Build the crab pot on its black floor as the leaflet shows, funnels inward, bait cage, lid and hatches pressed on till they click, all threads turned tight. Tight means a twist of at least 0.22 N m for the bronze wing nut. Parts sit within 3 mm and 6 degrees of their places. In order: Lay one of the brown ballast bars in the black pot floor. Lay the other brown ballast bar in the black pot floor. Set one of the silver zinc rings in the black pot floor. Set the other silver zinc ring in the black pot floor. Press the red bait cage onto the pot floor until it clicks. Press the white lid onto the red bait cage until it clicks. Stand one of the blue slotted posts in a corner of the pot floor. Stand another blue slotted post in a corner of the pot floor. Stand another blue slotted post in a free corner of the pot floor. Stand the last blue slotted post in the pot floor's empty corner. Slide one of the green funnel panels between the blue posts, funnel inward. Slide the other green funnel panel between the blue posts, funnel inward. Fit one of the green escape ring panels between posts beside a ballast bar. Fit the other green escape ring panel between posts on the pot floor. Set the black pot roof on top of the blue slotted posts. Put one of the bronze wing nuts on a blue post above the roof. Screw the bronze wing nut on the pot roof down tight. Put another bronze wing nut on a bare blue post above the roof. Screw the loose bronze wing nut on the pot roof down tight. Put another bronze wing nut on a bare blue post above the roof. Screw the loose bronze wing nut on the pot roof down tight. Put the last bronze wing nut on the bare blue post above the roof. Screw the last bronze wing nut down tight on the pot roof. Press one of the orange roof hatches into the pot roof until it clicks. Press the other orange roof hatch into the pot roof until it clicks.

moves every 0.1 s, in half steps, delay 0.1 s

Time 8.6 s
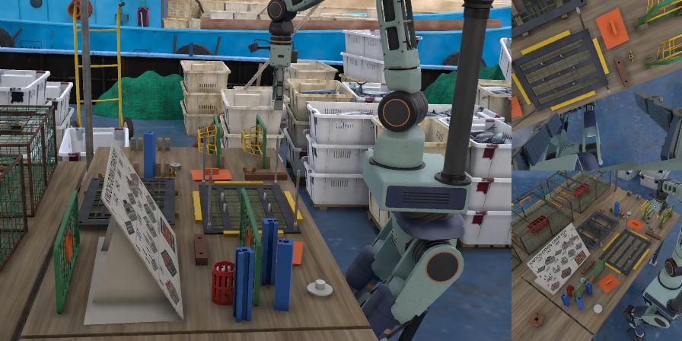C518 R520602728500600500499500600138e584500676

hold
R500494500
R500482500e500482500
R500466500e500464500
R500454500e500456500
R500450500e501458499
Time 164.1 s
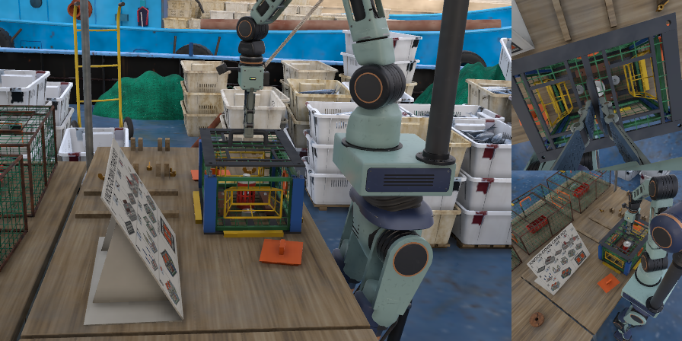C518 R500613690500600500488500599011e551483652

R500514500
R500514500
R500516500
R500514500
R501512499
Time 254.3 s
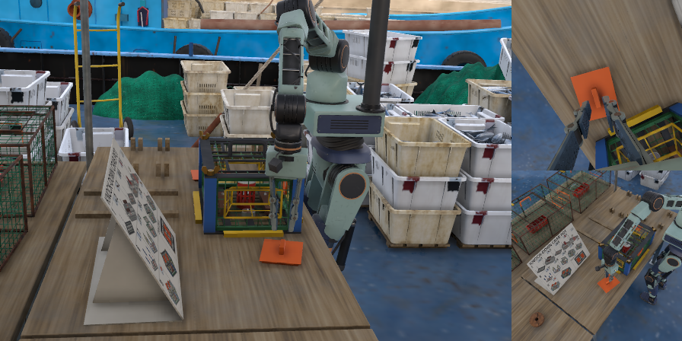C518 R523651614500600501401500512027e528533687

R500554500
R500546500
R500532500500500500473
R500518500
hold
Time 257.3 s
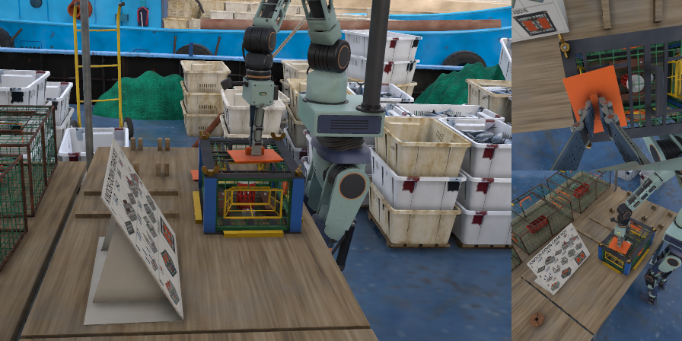C518 R504618662500600500478500598011e532492722

R492506534501516501500
R497502514
hold
hold
hold
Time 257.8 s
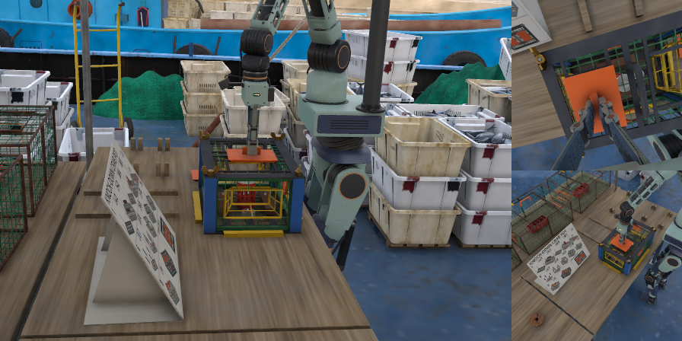C518 R502619669500600501489499599011e533490726

R501510499
R500522497501500499500
R500524497
R499520499
R501516501
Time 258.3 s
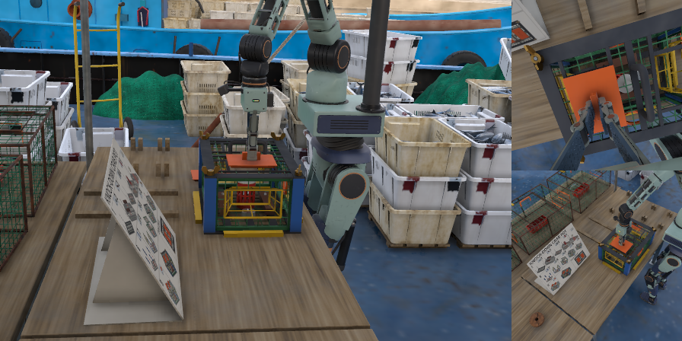C518 R502623668500600501489499599011e532492723

R501518501
R500518500
R500518500
R501524501500500500500
R501532501
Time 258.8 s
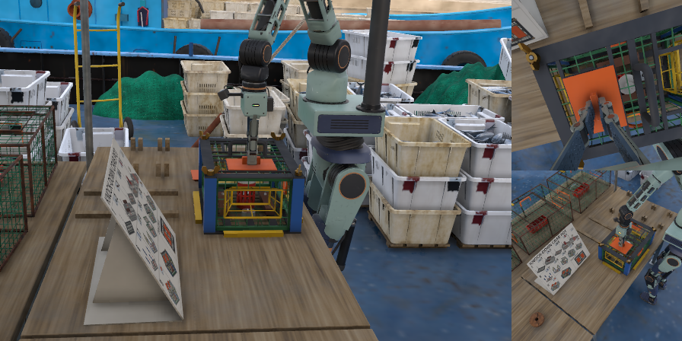C518 R502626668500600501488499599011e530493722

hold
hold
R501524501
R501514501
R501504501
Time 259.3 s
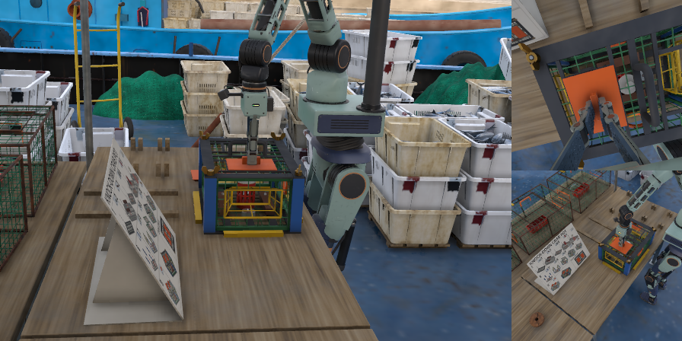C518 R502626668500600500488500599011e530493722

R501496501
hold
R500494500
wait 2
R501498501500500500511
R501496501
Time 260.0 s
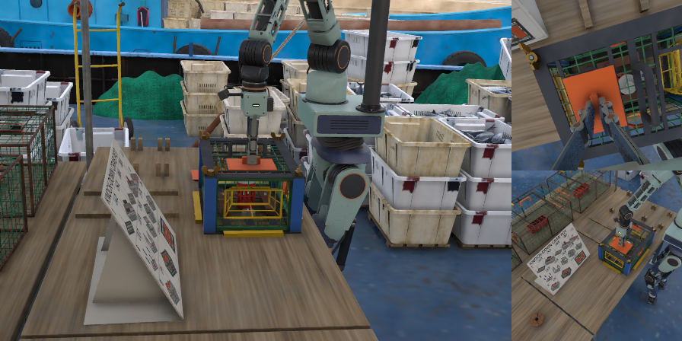C518 R502626668501600501488500599011e531493722

R501478501
R497458503
R487438521
R475428548500502500505
R460444578
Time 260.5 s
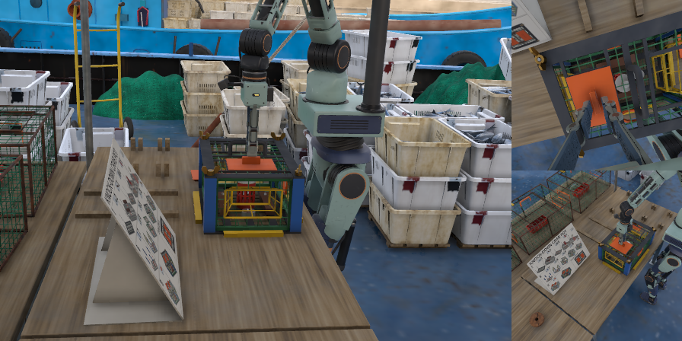C518 R501617670500600500488500599022e533489728

R448468598
R440488607
R439498608
R440508609
R442512611503498500500
